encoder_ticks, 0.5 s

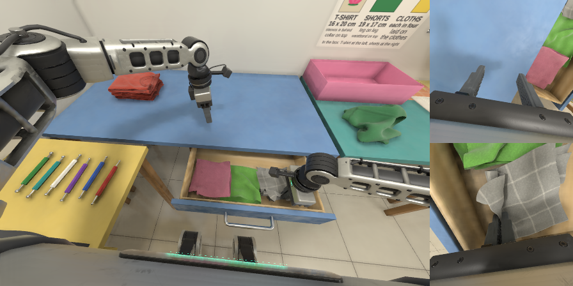R joints 58 61 -97 122 56 -69 -22, 304 -229 709, 2 2 -100, 100 0 2, 4. L joints 91 21 -99 74 97 -75 -29, 530 67 871, 2 -14 -99, -99 -17 0, 60. Torso joints 360. Base. Head 5 52. Camera 115 7 1226, 61 5 -79, 9 -100 0
2710,2746,940,3439,2683,1268,1802,4,3084,2285,923,2886,3156,1195,1721,60,360,0,0,2048,2104,2640

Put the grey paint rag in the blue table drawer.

2690,2734,932,3400,2673,1290,1787,20,3085,2286,923,2887,3156,1195,1721,60,360,0,0,2048,2104,2639
